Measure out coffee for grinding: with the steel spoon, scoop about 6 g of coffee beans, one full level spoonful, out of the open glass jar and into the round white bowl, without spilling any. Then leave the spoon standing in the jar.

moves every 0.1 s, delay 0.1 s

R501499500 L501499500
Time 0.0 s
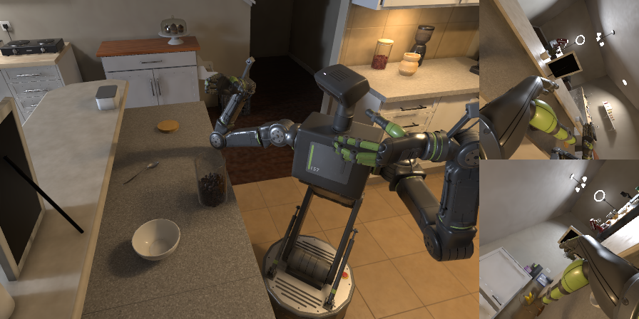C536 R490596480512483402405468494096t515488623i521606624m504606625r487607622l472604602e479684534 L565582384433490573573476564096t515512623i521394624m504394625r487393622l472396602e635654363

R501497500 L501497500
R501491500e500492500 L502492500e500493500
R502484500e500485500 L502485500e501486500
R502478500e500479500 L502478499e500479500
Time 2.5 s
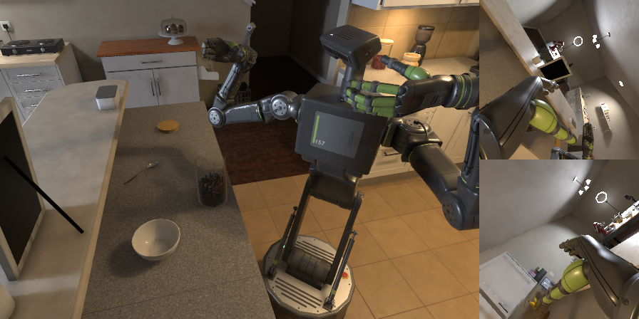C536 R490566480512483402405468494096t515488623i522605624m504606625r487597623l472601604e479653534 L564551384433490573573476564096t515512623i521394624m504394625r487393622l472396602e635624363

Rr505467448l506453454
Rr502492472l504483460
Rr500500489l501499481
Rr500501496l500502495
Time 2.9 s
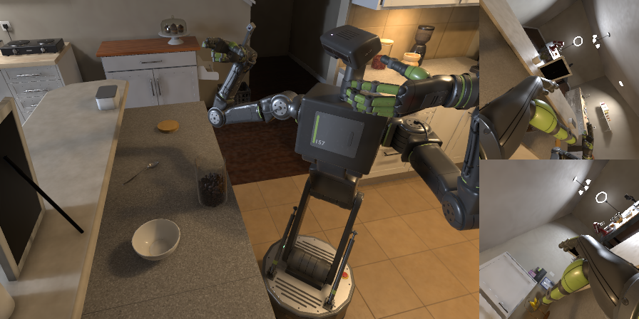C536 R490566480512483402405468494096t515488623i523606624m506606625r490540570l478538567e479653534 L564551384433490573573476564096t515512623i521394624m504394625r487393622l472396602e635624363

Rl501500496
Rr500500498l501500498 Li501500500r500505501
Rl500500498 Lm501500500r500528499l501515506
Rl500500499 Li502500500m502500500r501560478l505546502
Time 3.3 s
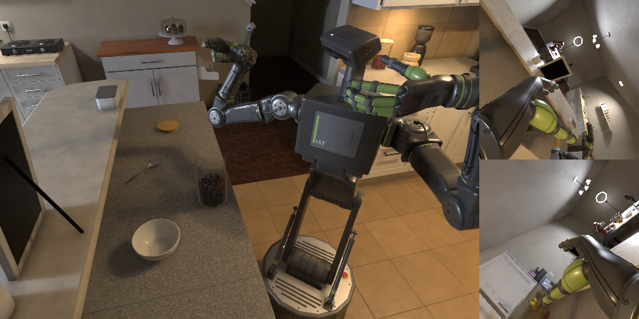C536 R490566480512483402405468494096t515488623i523606624m506606625r490541566l479539561e479653534 L564551384433490573573476564096t515512623i521394624m504394625r487394622l472396602e635624363

Lr502558452l507563477
Lr504533448l506547454
Lr502507467l504518458
Lr500500488l500500480
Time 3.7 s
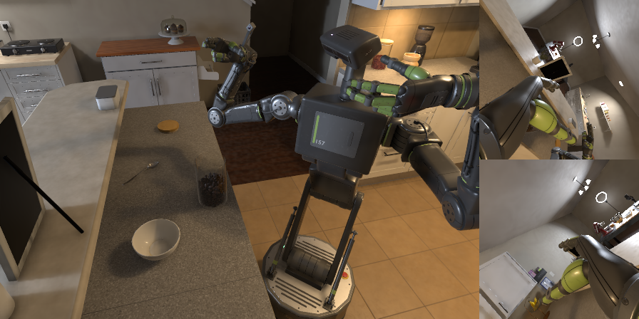C536 R490566480512483402405468494096t515488623i523606624m506606625r490540566l479539560e479653534 L564551384433490573573476564096t515512623i523395624m506394625r490460578l478461582e635624363

Lr500500498l501500496
R500502502501501500500t500509501i500488501m500491500 Lr500500499l501500498
R495510505503502498500t500512501i500485501m500488500
R490520508506504497500t500513501i501487500m500488500
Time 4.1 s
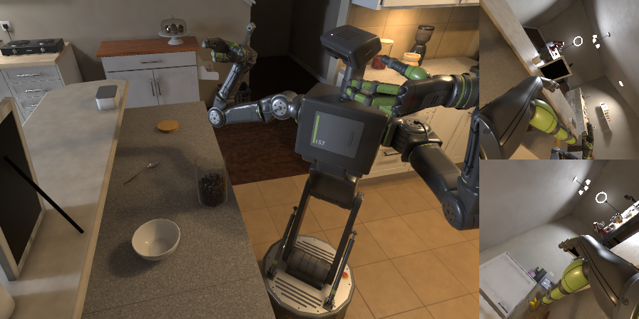C536 R489567480511485402405468494092t515493624i523598626m506601625r490540566l479539560e480654534 L564551384433490573573476564096t515512623i523394624m506394625r490460566l479462561e635624363

R484529511508505495500t500512500i501489500m500488500
R480536513510507494500t500513500i500488500m500488500 Ll500500499
R478540514511508494500t500512500i500488500m500488500
R477542514513508493500t500512500i500488500m500488500
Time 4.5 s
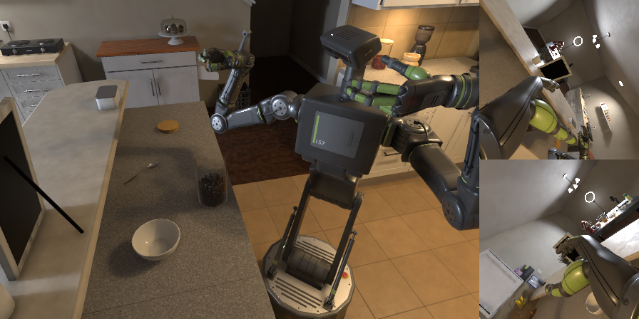C536 R481581485502496400403476499060t515509624i524582625m506585625r490540566l479539560e484664531 L564551384433490573573476564096t515512623i523394624m506394625r490460566l479461560e635624363

R476542514513508493500t500511500i500495500m501488500
R475541513514508493500t500508500i500495500m501495500e523521512
R474539512514509492500t500502500m500495500e528518523
R474538512515509492500i500499500m500499500e529512526
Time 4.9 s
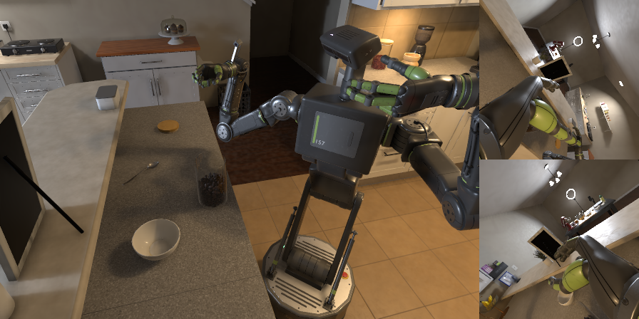C536 R470598490492513401401485506039t515520624i524574625m507574625r490540566l479539560e490672532 L564551384433490573573476564096t515512623i523394624m506394625r490460566l479462560e635624363

R473536511515509492500t501508498i499495499m500494498r500500499l500500499e522507520
R473534509515509492500t500502500i500499500m500499500r500500501 L502499500
R473532507515509492500t500509498i500495499m500496499r500500499l500500498
R473531506515508493500t499497501i500502501m500502501r500500501l500500501
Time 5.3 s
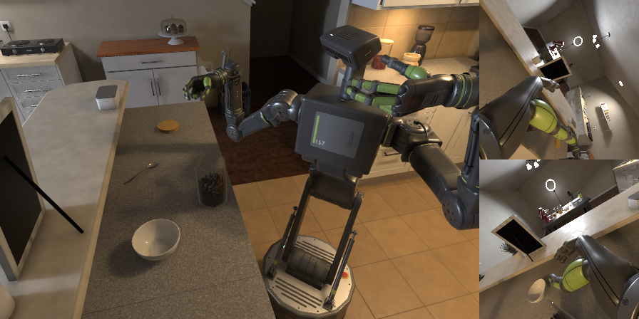C536 R458615495482535408402495517030t516525624i523569625m507570624r490540565l479539559e500675541 L565551384433490573573476564096t515512623i523394624m506394625r490460566l479462560e635624363

R473529505515508493500l500500501
R472529505515508492500
R473528505515508492500i500501500
R473528505516509493500
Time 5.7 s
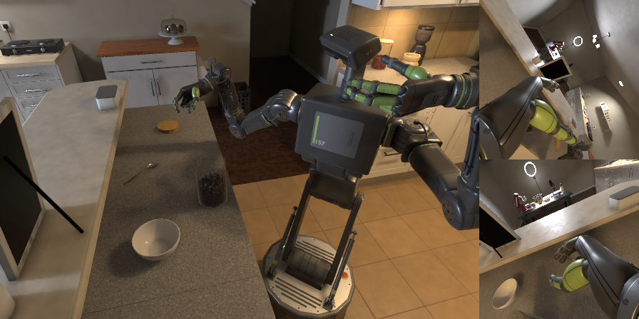C536 R444631498478559423404502529034t515522624i523571626m507571625r490540566l478539560e503672547 L564551384433490573573476564096t515512623i523394624m506394625r490460566l479462560e635624363

R473527505516509493500
R473527504515508492500
R472527504515508492500
R473528504515508493500
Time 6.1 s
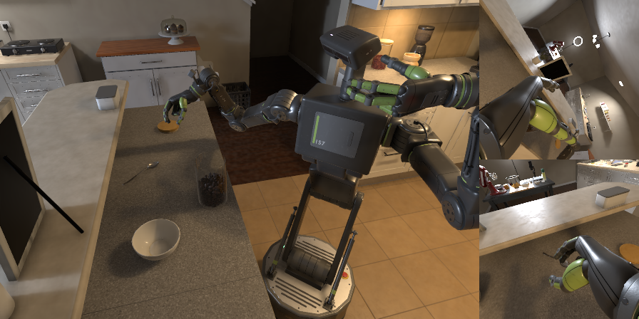C536 R433643500478576439408505540035t514522625i523571626m507572625r490540566l478539560e501667550 L564551384433490573573476564096t515512623i523394624m506394625r490460566l479462560e635624363

R472528504515508493500
R472528504515508493500
R472528504515508493500
R473528503515508493500
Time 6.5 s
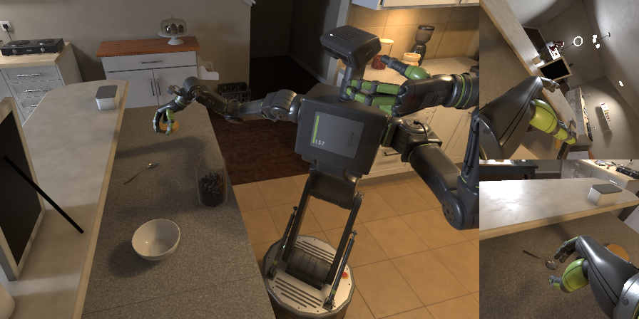C536 R420656503481590460414505551035t515522625i523571626m507572625r490540566l478539560e496658552 L564551384433490573573476564096t515512623i523394624m506394625r490460566l479462560e635624363

R472529503515508493500
R473531503514508493500
R478535502512507494500
R484536501509504496500
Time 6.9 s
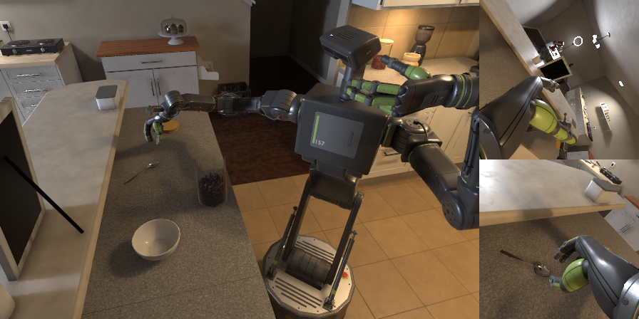C536 R408670505489598482421502562035t515522625i523571626m507572625r490540566l478539560e487646549 L564551384433490573573476564096t515512623i523394624m506394625r490460566l479462560e635624363

R492535500504502499500
R498531499
R500523499
R501513499
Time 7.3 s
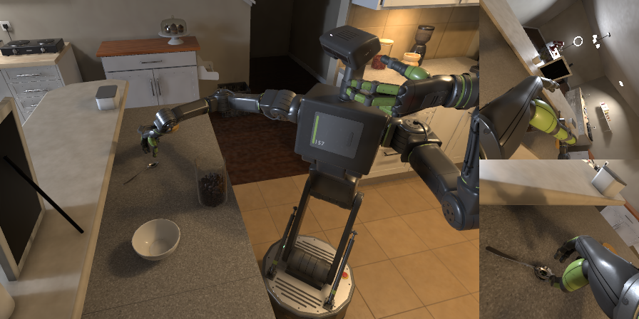C536 R403687506492599491424500565035t515522625i523571626m507572625r490540566l478539560e483641546 L564551384433490573573476564096t515512623i523394624m506394625r490460566l479462560e635624363

R501505499500500500500
hold
hold
hold
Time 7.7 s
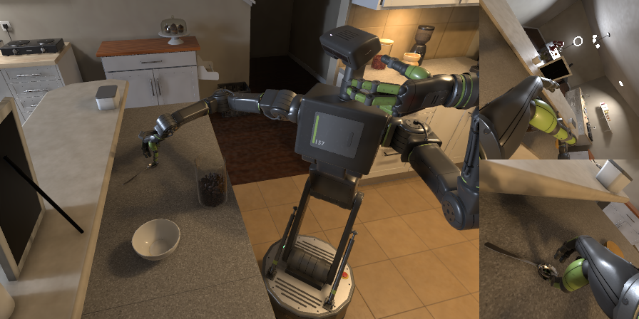C536 R402690506492599491424500565035t515522625i523571626m507572625r490540566l478539560e483641546 L564551384433490573573476564096t515512623i523394624m506394625r490460566l479462560e635624363

hold
hold
R503497501
R503496501
hold
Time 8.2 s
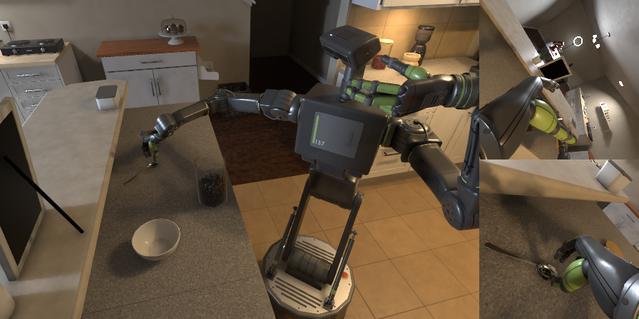C536 R403690506492599491424500565035t515522625i523571626m507572625r490540566l478539560e483641546 L564551384433490573573476564096t515512623i523394624m506394625r490460566l479462560e635624363

hold
R501500501
R497506503500499500500
R492511505500497500500
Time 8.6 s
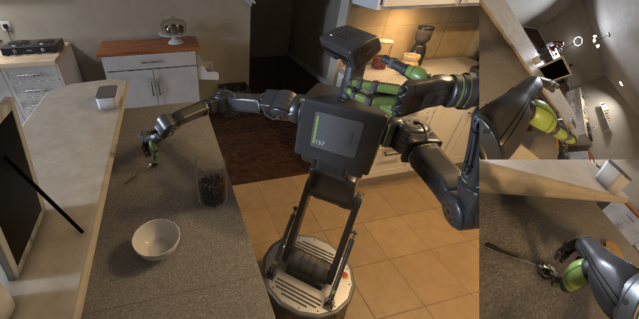C536 R403690506492599491424500565035t515522625i523571626m507572625r490540566l478539560e483641546 L564551384433490573573476564096t515512623i523394624m506394625r490460566l479462560e635624363

R491512506
R493509505500498501500
R498504502
R501500501
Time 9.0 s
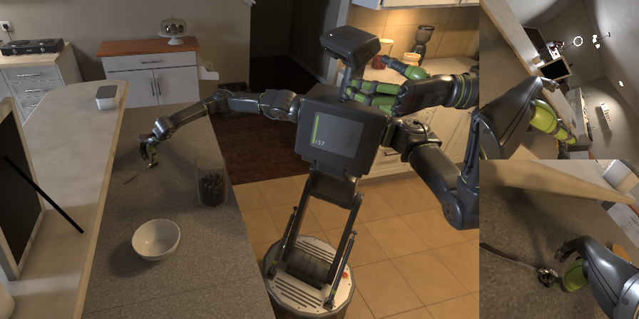C536 R399695508492599491422500562035t515522625i523571626m507572625r490540566l478539560e482641546 L564551384433490573573476564096t515512623i523394624m506394625r490460566l479462560e635624363

hold
hold
hold
R501499500
R501500500
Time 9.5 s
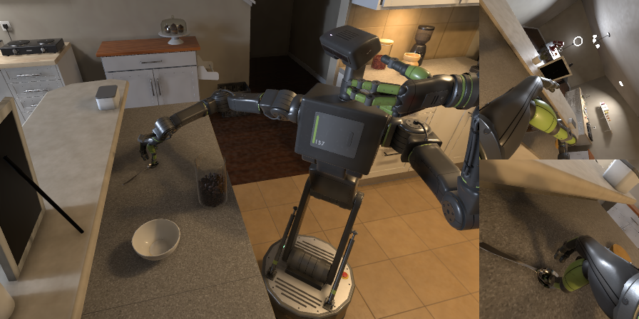C536 R399695508492599491422499562035t515522625i523571626m507572625r490540566l478539560e482641546 L564551384433490573573476564096t515512623i523394624m506394625r490460566l479462560e635624363

R502502500
R502503500
R502504501
R501504501
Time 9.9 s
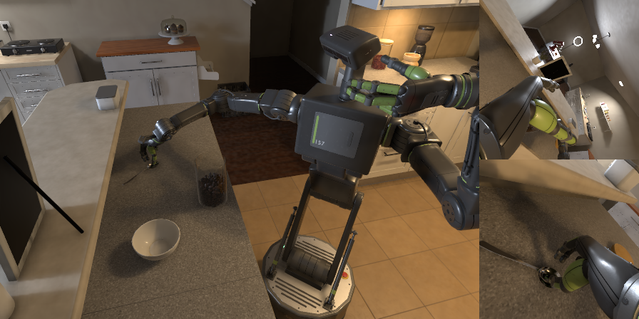C536 R399697508492599491422499562035t515522625i523571626m507572625r490540566l478539560e482641546 L564551384433490573573476564096t515512623i523394624m506394625r490460566l479462560e635624363

R501505501
R501504500
R502504500
R502504500
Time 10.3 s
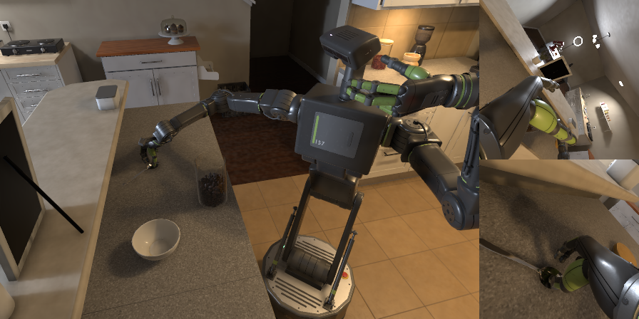C536 R399700508492599491422499562035t514522625i523571626m507572625r490540566l478539560e482641545 L564551384433490573573476564096t515512623i523394624m506394625r490460566l479462560e635624363

R502498501t501500500
hold
hold
hold
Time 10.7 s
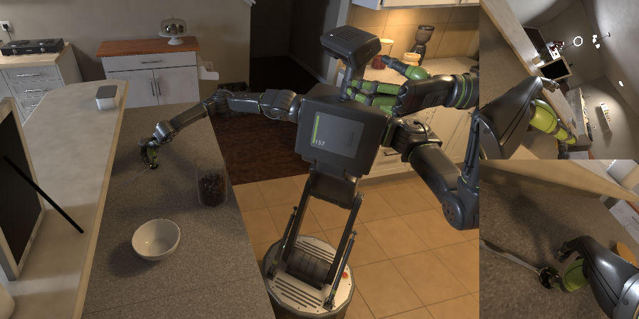C536 R399700508492599491422500562035t515522625i523571626m507572625r490540566l478539560e482641545 L564551384433490573573476564096t515512623i523394624m506394625r490460566l479462560e635624363

hold
hold
hold
R501497500t500506500i500494500m500495500
hold
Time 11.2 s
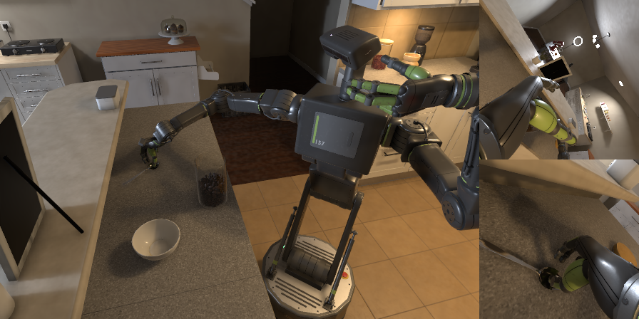C536 R399700508492599491422499562035t515522625i523571626m507572625r490540566l478539560e482641545 L564551384433490573573476564096t515512623i523394624m506394625r490460566l479462560e635624363

Ri500494500m500495500
Rt500505500i500494500m500495500
Rt500505500i500494500m500495500
Ri500494500m500495500
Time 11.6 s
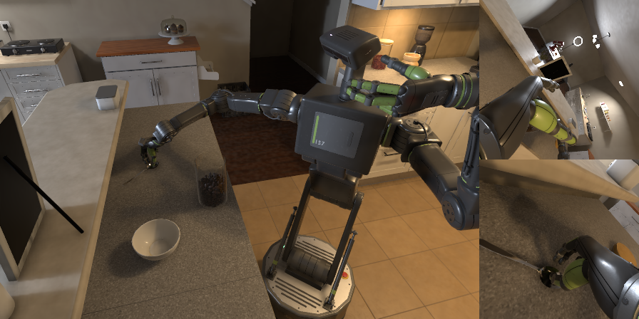C536 R399699508492599491422499562022t515528625i523564626m507566625r490540566l478539560e482641545 L564551384433490573573476564096t515512623i523394624m506394625r490460566l479462560e635624363

Rt500505500i500493500m500495500
Rt500505500i500494500m500495500
Rt500505500i500493500m500495500
Rt500505500i500494500m500494500
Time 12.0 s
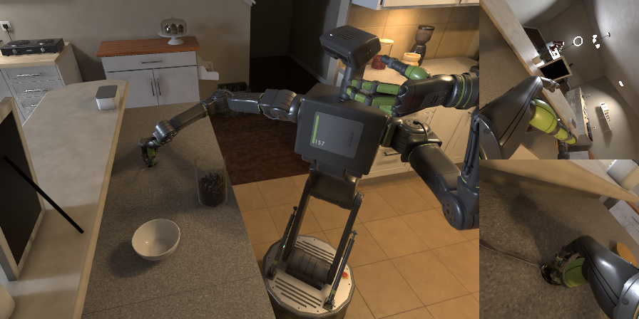C536 R399699508492599491422499562009t515534625i524556626m507559626r490540566l478539560e482641545 L564551384433490573573476564096t515512623i523394624m506394625r490460566l479462560e635624363

Rt499505500m500494500
Rt499505500m500495500
Rt500502499i500499499m500498499
Rt501509497i499497499m499496498r500500498l501500499
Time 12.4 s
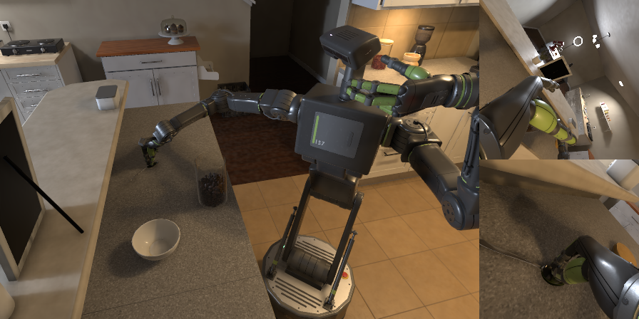C536 R399699508492599491422499562000t515539625i523550626m507552626r490540566l478539560e482641545 L564551384433490573573476564096t515512623i523394624m506394625r490460566l479462560e635624363

Rt502514495i499495498m499494497r500500497l501500497
Rt501510497i499498499m500496498r500500497
Rt501503499i500499499m500499500r500500497l501500497
hold
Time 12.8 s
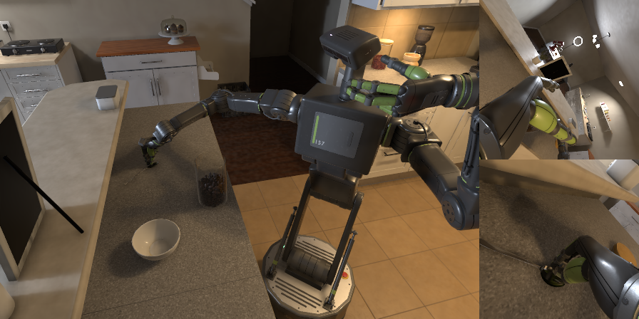C536 R399699508492599491422499562000t515542624i523550625m506550625r490540563l479539557e482641545 L564551384433490573573476564096t515512623i523394624m506394625r490460566l479462560e635624363

R502496501t501500500i500501500m500502500r500500499l500500499
R502494500t500497500i500504500m500504500r500500502l500500502
R504493499t500486500i500515500m500515500r500501503
R506493497t500485500i501516501m500515500r500501503
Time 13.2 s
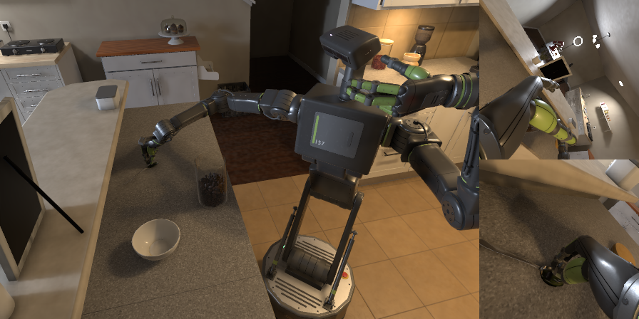C536 R399698508492599491422499562003t515538624i524555625m506556625r490540564l479539557e482641546 L564551384433490573573476564096t515512623i523394624m506394625r490460566l479462560e635624363

Ri500512500r500500502l500500502
hold
hold
hold
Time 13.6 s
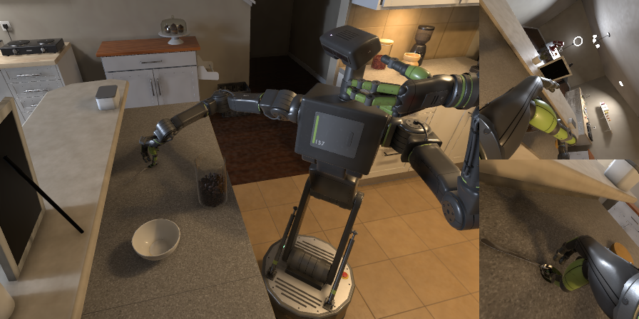C536 R400697507492599491422499562026t515526624i524567625m506567625r491540566l479539559e483641546 L564551384433490573573476564096t515512623i523394624m506394625r490460566l479462560e635624363

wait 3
R501500500
R501502499
R501503500
R502503500
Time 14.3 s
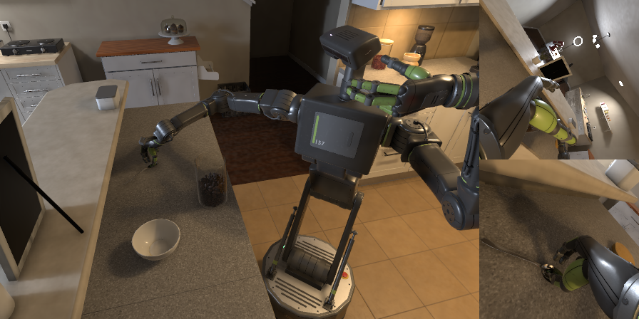C536 R400698507492599491422499562026t515526624i524567625m506567625r491540566l479539559e482641546 L564551384433490573573476564096t515512623i523394624m506394625r490460566l479462560e635624363

R502503500
R501502500
R501501501
R502502501
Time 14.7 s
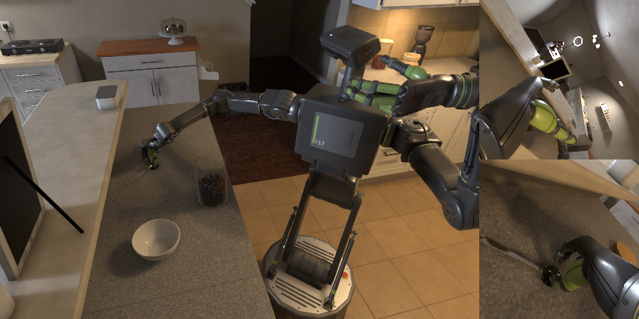C536 R400700507492599491422499562026t515526624i524567625m506567625r491540566l479539559e482641545 L564551384433490573573476564096t515512623i523394624m506394625r490460566l479462560e635624363

R502503501
R501498501
R501498501t500500501
hold
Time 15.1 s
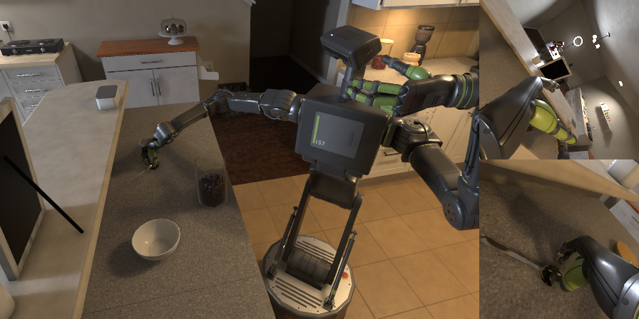C536 R400700507492599491422500562026t515526624i524567625m506567625r491540566l479539559e482641545 L565551384433490573573476564096t515512623i523394624m506394625r490460566l479462560e635624363

hold
hold
hold
R503499500t500503499i500497500m500497500
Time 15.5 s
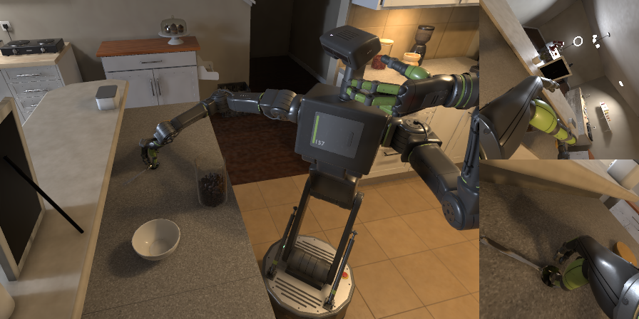C536 R400700507492599491422500562026t515526625i524567625m506567625r491540566l479539559e482641545 L564551384433490573573476564096t515512623i523394624m506394625r490460566l479462560e635624363

R505499499t501506499i500498500m500498500
R505498498t501512497i499495499m500496499r499501498l500501498
R504498498t501519494i499492497m500493497r500500497l501500497
R503498499t501519494i499491498m500492497r500500497l501500497
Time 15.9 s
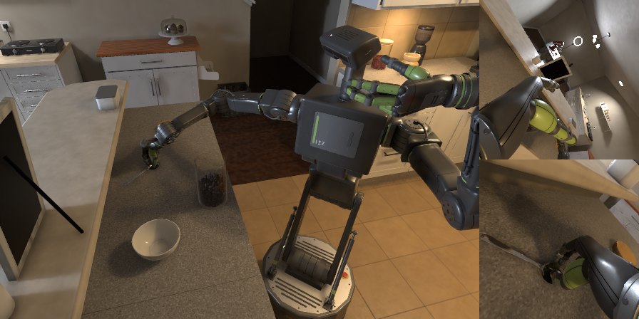C536 R401700506492599491422500562014t516535623i523563625m506564624r490540565l479540558e482641546 L564551384433490573573476564096t515512623i523394624m506394625r490460566l479462560e635624363

Ri499494499m500494498r500500497l501500498
Ri499495499m500496499r500500497l500500498
Ri499493498m499495499r500500497l500500498
Rt501506498i499492498r500500497l500500498
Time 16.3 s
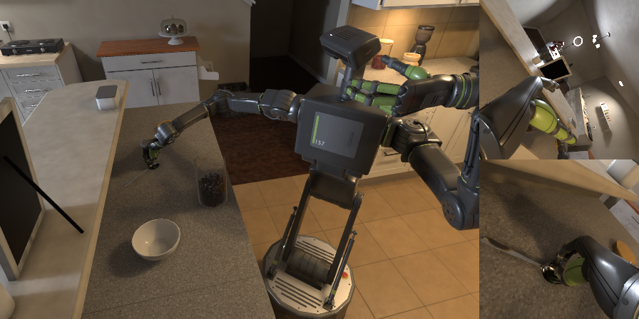C536 R401700506492599491422499562000t516546620i523558624m506558623r490540561l479539555e482641546 L564551384433490573573476564096t515512623i523394624m506394625r490460566l479462560e635624363

Rt501507498m500495499l500501498
R502498500t501508497m500495498r500501497l500501498
Rt501509497i499492497m500494498l500501498
hold
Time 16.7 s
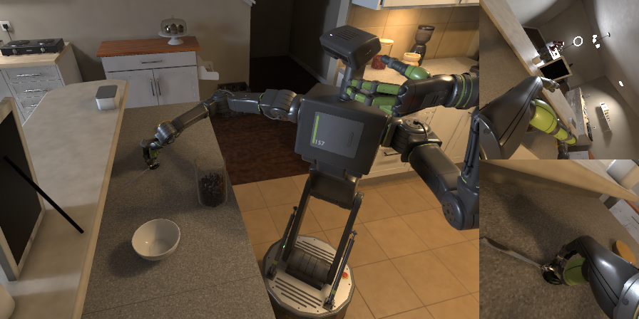C536 R401699506492599491422499562000t516546620i523557624m506557623r490541558l479540552e482641546 L564551384433490573573476564096t515512623i523394624m506394625r490460566l479462560e635624363

Rt501510496r499501499l500501499
Ri499491497m500494497
Rr499501499
Rr500502499
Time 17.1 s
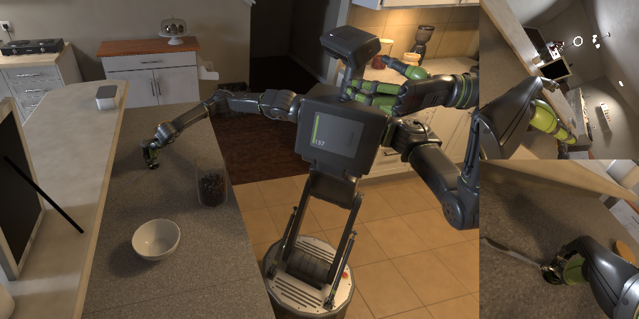C536 R401699506492599491422499562000t516546621i523557624m506557624r490542556l478541551e482641546 L564551384433490573573476564096t515512623i523394624m506394625r490460566l479462560e635624363

R501497501
R501495501
R501494500
R502492500
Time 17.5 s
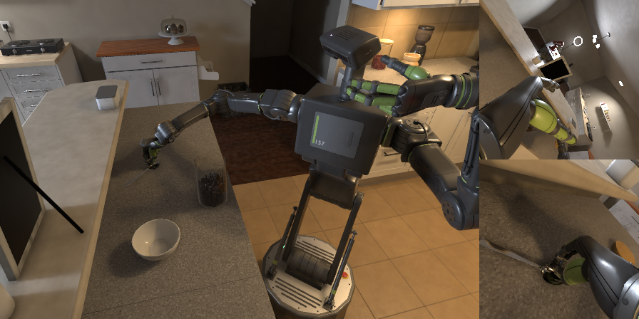C536 R401699506492599491422500562000t516546621i523556624m506557623r490543556l478541551e483641546 L564551384433490573573476564096t515512623i523394624m506394625r490460566l479462560e635624363

R502484500
R504477499
R507473495
R510474492t501508497m499495499
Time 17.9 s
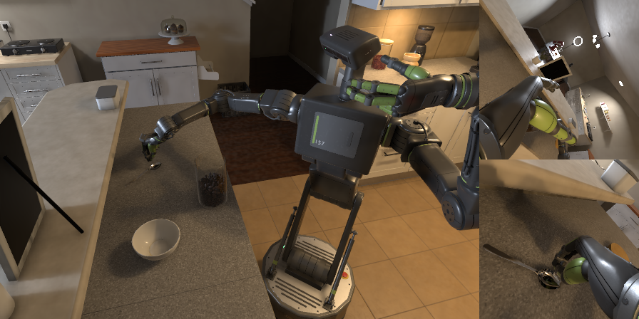C536 R402692505492599491422499562000t516549620i523554624m506554622r490543556l478541551e483641546 L564551384433490573573476564096t515512623i523394624m506394625r490460566l479462560e635624363

R510478492t499493505i501500502m500501503r500497510l501498508
R506488495m500500503
Rt500496503i500497501m501498502
Ri500495500m500496501
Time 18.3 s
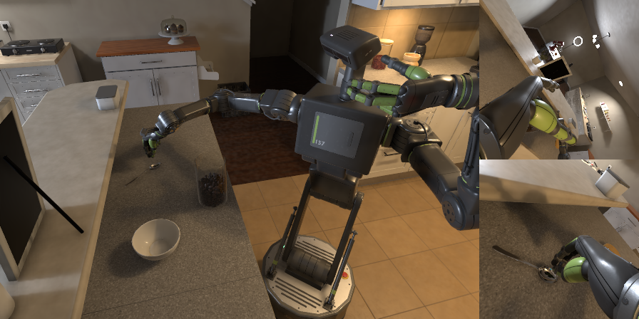C536 R405685502492599491422499562000t515543624i524555626m506555625r490540565l479539558e483641546 L565551384433490573573476564096t515512623i523394624m506394625r490460566l479462560e635624363

Rt501506498i499496499m500497499
R502500500t500503498i499499498m500501498
R503502499501500499500t500494500i501507499m500508499
R503504499502500499500t500484500i501514500m500514500
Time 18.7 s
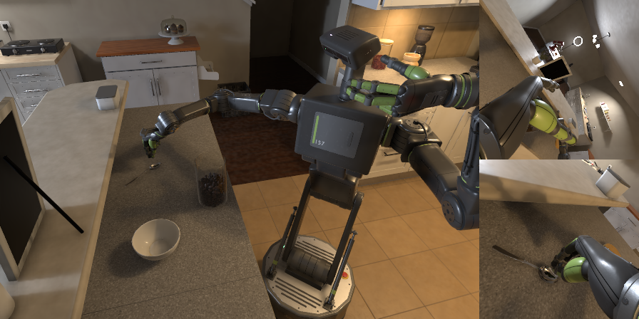C536 R405686502492599491422499562000t515543624i523553625m506554625r490540566l479539559e483641546 L564551384433490573573476564096t515512623i523394624m506394625r490460566l479462560e635624363

R502504500502500499500t500483501i500514501m500513501
R503504500501501499500
R503504500501501498500m500503500
R503504500502500498500
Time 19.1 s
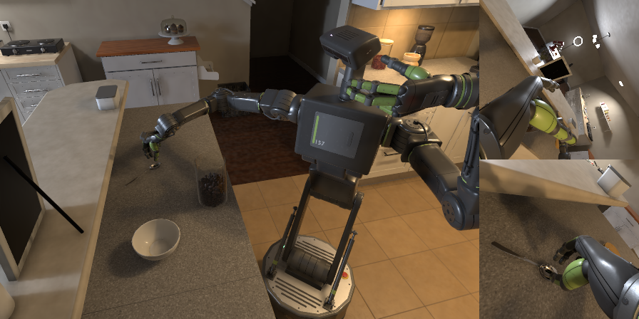C536 R405688502494600494422499563026t515527625i524567626m506568626r490540566l479539559e482639546 L564551384433490573573476564096t515512623i523394624m506394625r490460566l479462560e635624363

R502503499502500499500
R503504499502500499500
R503504499501500499500
R503504500501500499500
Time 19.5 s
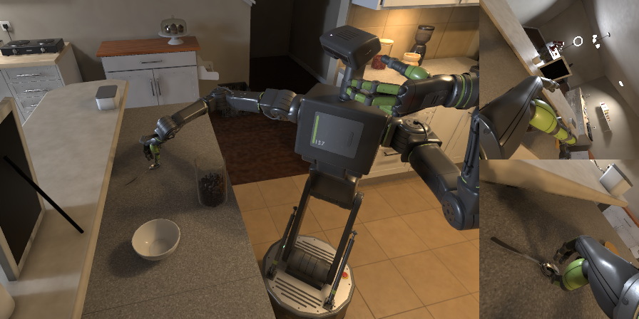C536 R406691502496600497422499563027t515526625i524568626m506568625r490540566l479539559e481637544 L564551384433490573573476564096t515512623i523394624m506394625r490460566l479462560e635624363

R502504500501500499500
R502504500502500498500
R503504499
R503503499501501499500
